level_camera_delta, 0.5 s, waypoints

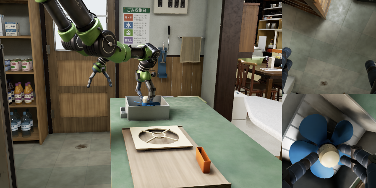R 31 339 1300, 14 98 -15, 69 -21 -69, 38, tips 0 -28 145, 12 27 147, -12 27 147. L -269 360 1704, 0 100 0, -93 0 -37, 126, tips 0 75 145, 12 -74 147, -12 -74 147. Base. Camera 427, 0 24 97, 100 -2 0

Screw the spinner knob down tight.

R499499499500344501501t500500500i500501500m500500500 L500500500 B500500500
